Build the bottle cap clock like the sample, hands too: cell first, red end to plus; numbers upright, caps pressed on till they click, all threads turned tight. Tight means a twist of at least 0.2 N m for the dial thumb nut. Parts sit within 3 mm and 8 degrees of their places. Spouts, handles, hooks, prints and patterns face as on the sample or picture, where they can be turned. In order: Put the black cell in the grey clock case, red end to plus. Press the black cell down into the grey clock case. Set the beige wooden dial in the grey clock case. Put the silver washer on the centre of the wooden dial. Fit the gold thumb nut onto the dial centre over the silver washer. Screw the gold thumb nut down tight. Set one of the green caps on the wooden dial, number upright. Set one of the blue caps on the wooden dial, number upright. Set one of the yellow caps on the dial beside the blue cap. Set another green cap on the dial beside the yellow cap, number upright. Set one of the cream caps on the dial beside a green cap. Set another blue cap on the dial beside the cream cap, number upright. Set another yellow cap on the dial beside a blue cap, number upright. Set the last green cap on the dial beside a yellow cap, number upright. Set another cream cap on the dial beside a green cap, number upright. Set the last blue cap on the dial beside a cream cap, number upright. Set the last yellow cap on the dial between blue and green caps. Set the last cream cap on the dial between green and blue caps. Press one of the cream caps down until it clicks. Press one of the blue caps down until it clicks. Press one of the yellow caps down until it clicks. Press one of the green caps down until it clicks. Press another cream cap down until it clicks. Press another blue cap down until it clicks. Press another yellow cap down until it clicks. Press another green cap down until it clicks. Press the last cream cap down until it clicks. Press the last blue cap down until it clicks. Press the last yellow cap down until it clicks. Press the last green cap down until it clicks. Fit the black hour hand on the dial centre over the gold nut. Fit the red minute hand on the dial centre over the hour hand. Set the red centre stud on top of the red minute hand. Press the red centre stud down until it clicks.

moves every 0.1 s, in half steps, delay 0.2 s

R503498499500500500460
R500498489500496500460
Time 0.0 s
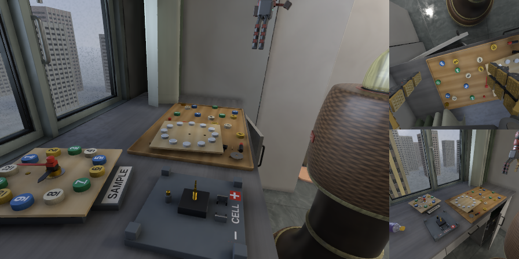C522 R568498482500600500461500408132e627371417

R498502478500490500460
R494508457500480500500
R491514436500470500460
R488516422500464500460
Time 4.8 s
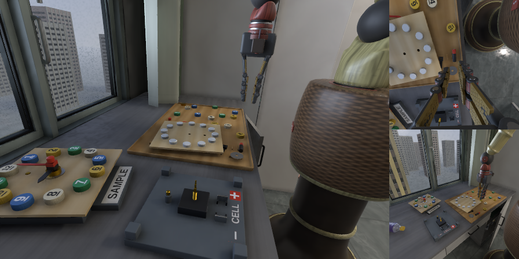C522 R543533405500600500597500474019e603378413

R502526501
R502552501
R502572501
R503588499
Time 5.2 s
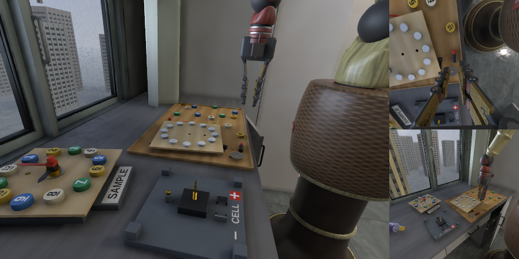C522 R543537405500600500597500474019e601379412

R503594499
R503586499
R504570500
R504546500
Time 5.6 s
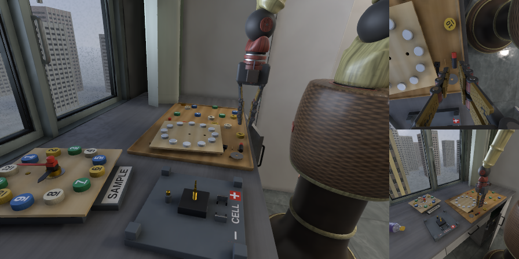C522 R543555404501600500597499474019e587389411

R504530500
hold
hold
R502496501
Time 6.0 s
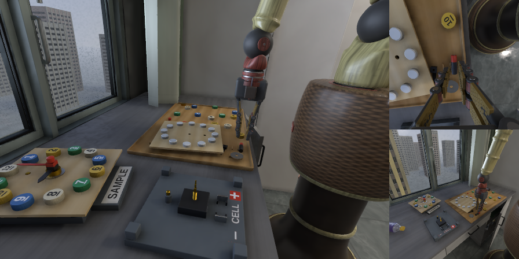C522 R543565404500600500597500474019e578397409

hold
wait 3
R504494501
hold
hold
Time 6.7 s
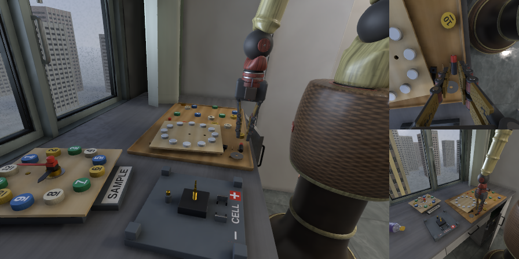C522 R543565404500600500597500474019e578397409

hold
R502508501
R502522501
R504534501
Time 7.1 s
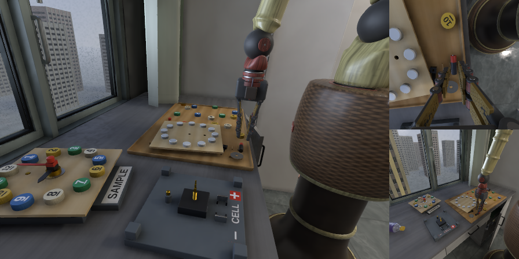C522 R543565404500600500597500474019e578397409

R504536501
R502530501
R504522501
R504510501
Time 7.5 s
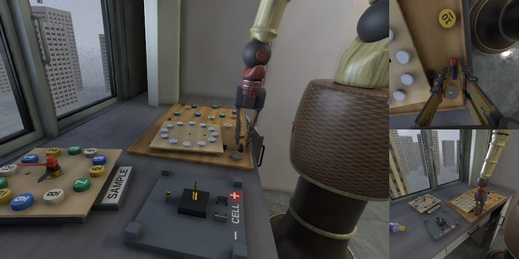C522 R543572404500600500597500474019e574402409

hold
hold
R502496501500500500481
hold
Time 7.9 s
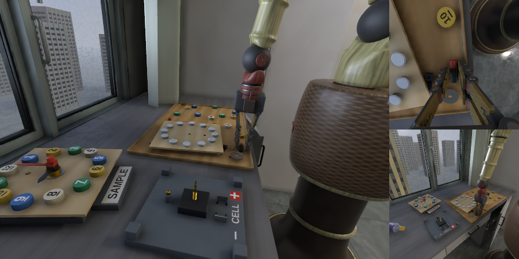C522 R543575404500600500597500474019e572404408

hold
hold
hold
hold
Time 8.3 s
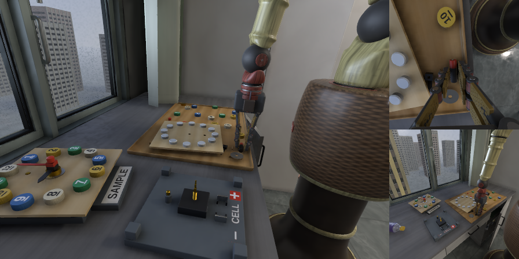C522 R543575404500600500597500474019e572404408

hold
hold
hold
hold
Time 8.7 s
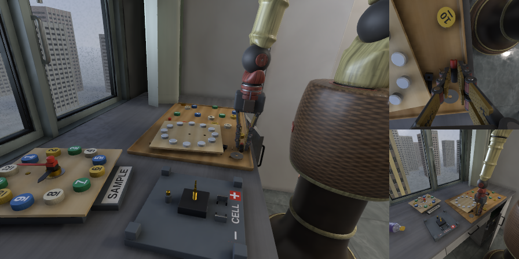C522 R543575404500600500597500474015e572404408

hold
hold
R502484501
R501468498
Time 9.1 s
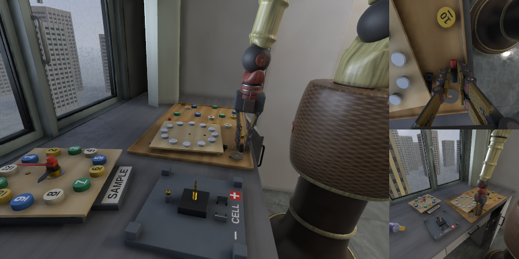C522 R543575404500600500597500474014e572404408

R497450490
R495440476500498500500
R484446448
R471458422500498500500
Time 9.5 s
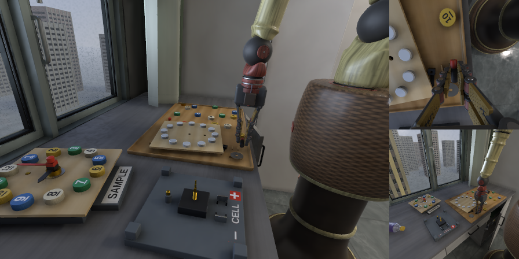C522 R543568403500600500597500474014e575400408

R465476404
R462486396498496499500
R463494394498496499500
R463494394
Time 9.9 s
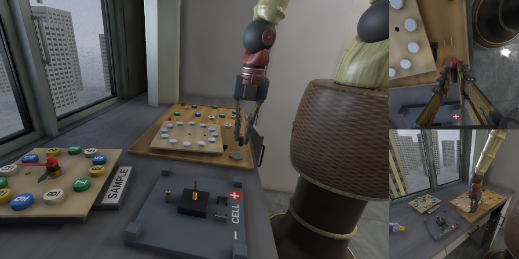C522 R537561386500600501597500476014e579396400

R465494395497498501500
R463494394497496501500
R463494394
R462496396
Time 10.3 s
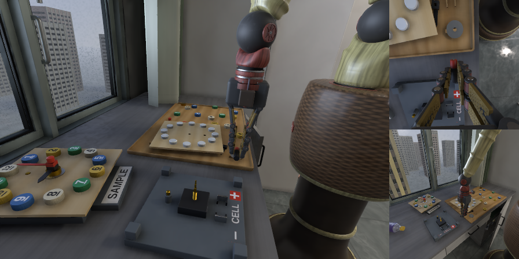C522 R528560364500600501598500478014e577399389

R464498397497498501500
R465500400497496501500
R469508412
R475514429497498501500
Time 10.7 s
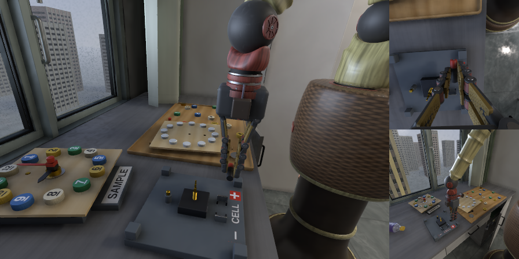C522 R520560343500600501598500480014e574405377

R487520458
R494518478
R500510496
hold
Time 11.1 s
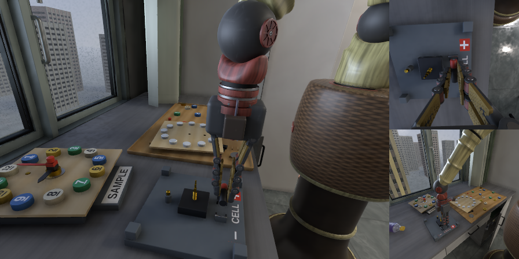C522 R516564329500600500598500481014e571412369

hold
hold
R502504501
R504512501
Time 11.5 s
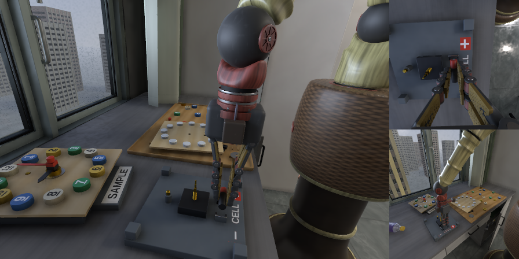C522 R515565329500600500598500481014e571414368

R504518501
R504516501
R504514501
R504510501
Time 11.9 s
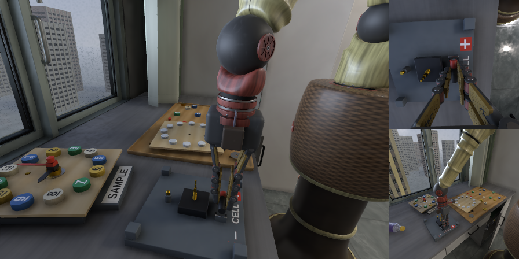C522 R515568329500600500598500481014e570416368

hold
hold
R504500501
R502496501500500500510
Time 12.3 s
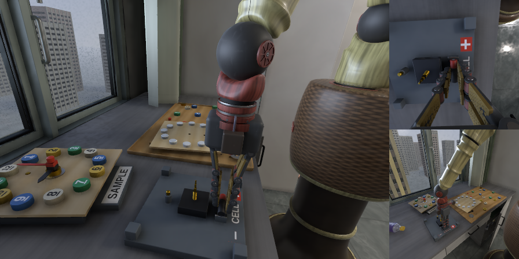C522 R516570329500600500598500481014e569417367

R502496501500500500507
hold
hold
R504496501
hold
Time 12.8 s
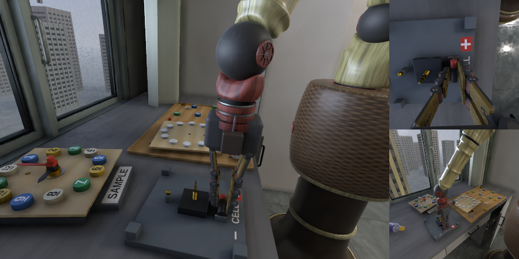C522 R515570329500600500598500481022e569417367

hold
hold
R502490501
R502484501
R502482501
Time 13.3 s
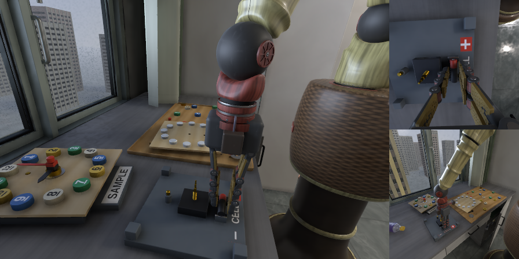C522 R516570329500600500598500481021e569417367

R504486501
hold
hold
R502498501500500500479
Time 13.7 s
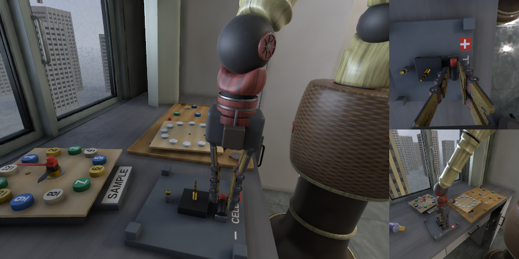C522 R516567329500600500598500481021e570415368

R502496501
hold
hold
hold
hold
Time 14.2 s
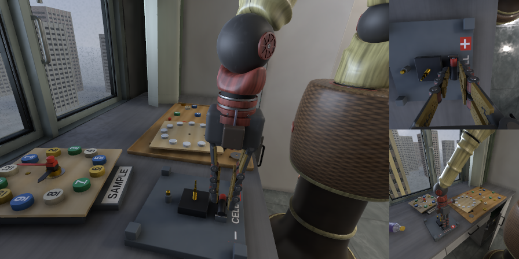C522 R516567329500600500598500481020e570415368

hold
hold
R504500501
R504514501
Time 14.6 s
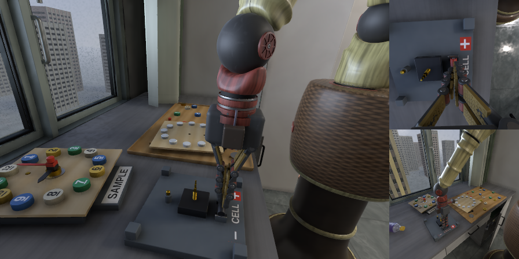C522 R516567329500600500598500481000e570415368

R505530504
R509538506
R512540507
R512534507
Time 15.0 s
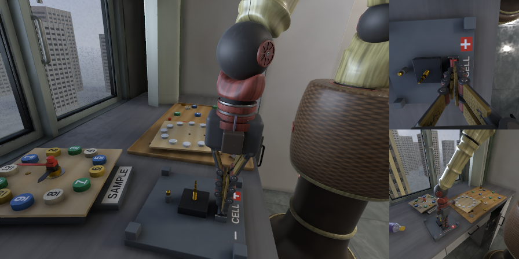C522 R516570329499600500598500481000e569417367

hold
hold
R509518506
R506502502
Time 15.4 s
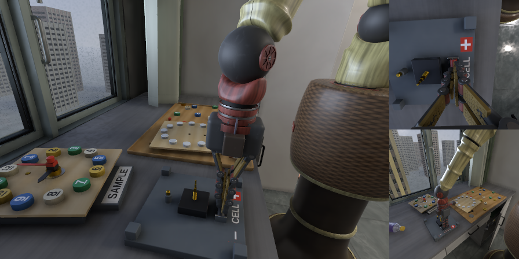C522 R516571329499600500598501481000e568418367

R506488502
R506472502500500500540
R506452502500500500540
R506440502500498500540
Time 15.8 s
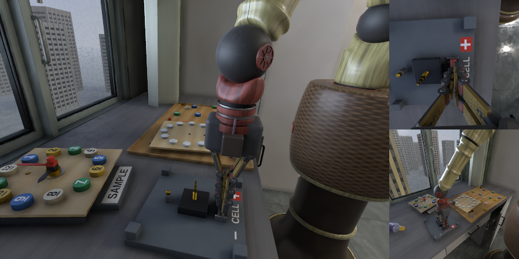C522 R516570329500600500598500481000e569418367

R502432505500492500540
R496430511500486500540
R484438530501478498540
R470456553501472498540
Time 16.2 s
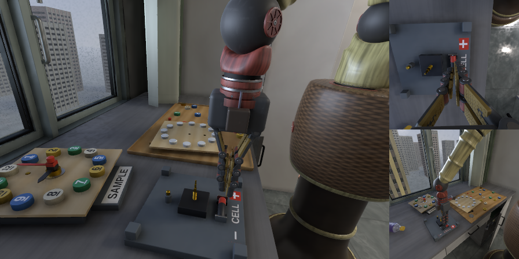C522 R516558330500600500599500485005e573410370

R455478575499470497540
R447494589499470497540
R445504594501470498540
R444508592503470499540
